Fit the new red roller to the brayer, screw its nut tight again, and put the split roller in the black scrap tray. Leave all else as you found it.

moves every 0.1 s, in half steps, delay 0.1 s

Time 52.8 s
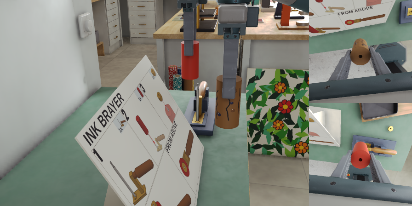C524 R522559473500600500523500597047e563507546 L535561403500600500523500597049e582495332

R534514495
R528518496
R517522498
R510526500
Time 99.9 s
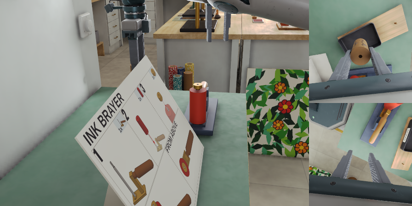C524 R550562521500600500400500491046e600483589 L483581498500600500523500597049e544512437

hold
hold
hold
L505506497
L504518499
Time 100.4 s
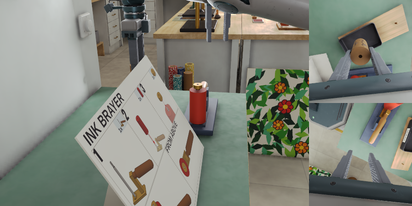C524 R550562521500600500400500491046e600483588 L483581497500600500523500597049e544512437

L504536499
L502552498
L502560498
L504562499
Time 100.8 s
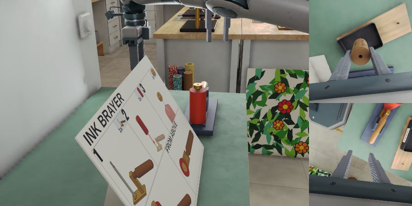C524 R550562521500600500400500491046e600483588 L483587497500600500523500597049e543515436

L504552499
L503540497e497524505
L503526497
L503516497
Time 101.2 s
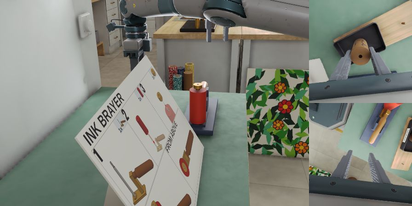C524 R550562521500600500400500491046e600483589 L483596498500600500523500597049e542519435

hold
L502502498500500500518
hold
hold
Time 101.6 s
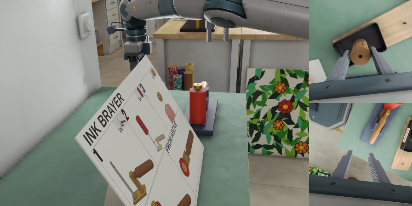C524 R550562521500600500400500491046e600483588 L483598498500600500523500597067e542520436

L503498497
L503494497
L503486497
L503474497
L503456497
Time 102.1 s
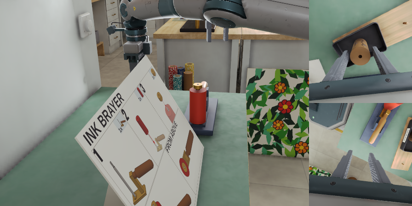C524 R550562521500600500400500491046e600483588 L483597498500600500523500597067e542520436

L505438497
L511422494
L518410492e513452495
L528408486e514444485
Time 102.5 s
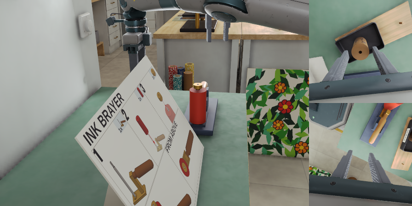C524 R550562521500600500400500491046e600483588 L483589498500600500523500597067e543516436

L532412482e513442478
L530428484
L525446487
L516468491
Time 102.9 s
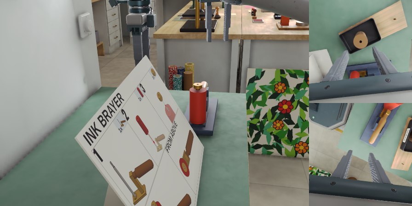C524 R550562521500600500400500491046e599483588 L488575496500600500523500597067e545506432

hold
hold
hold
hold
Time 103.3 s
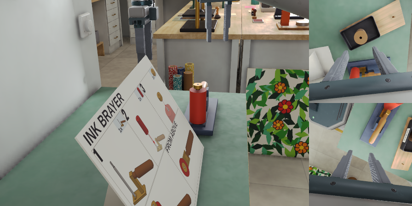C524 R550562521500600500400500491046e599483589 L489571495500600500523500597067e545503430

hold
hold
hold
hold
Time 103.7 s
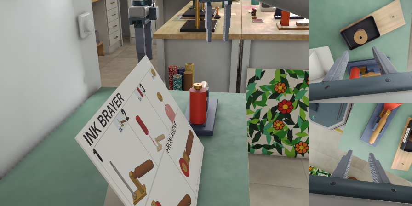C524 R550562521500600500400500491046e599483589 L489571495500600500523500597067e545503430

hold
hold
hold
hold
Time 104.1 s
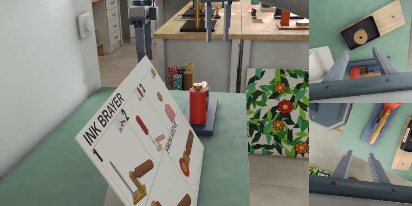C524 R550562521500600500400500491046e599483589 L489571495500600500523500597067e545503430

done
